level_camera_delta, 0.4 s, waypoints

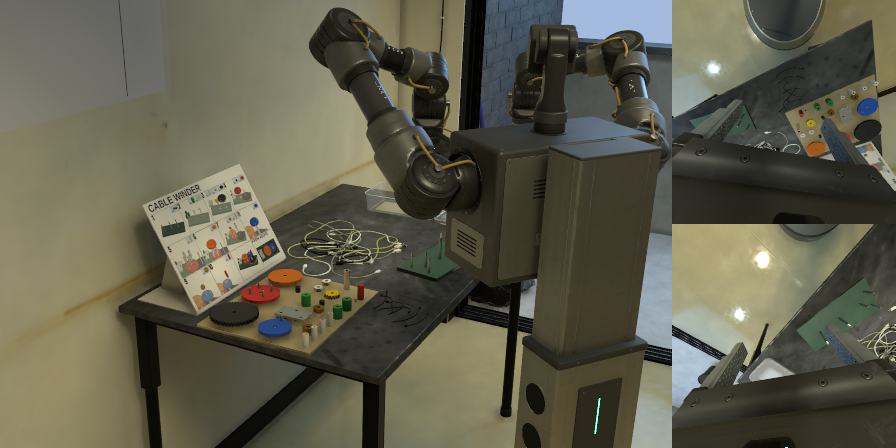R 503 646 2197, 0 100 0, -92 0 -40, 110. L 211 601 1882, 0 100 0, -92 0 -40, 110. Base. Camera 925, 0 34 94, 100 0 0

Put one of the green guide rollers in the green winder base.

R500500500500500500500 L500500500500500500500 B500500640
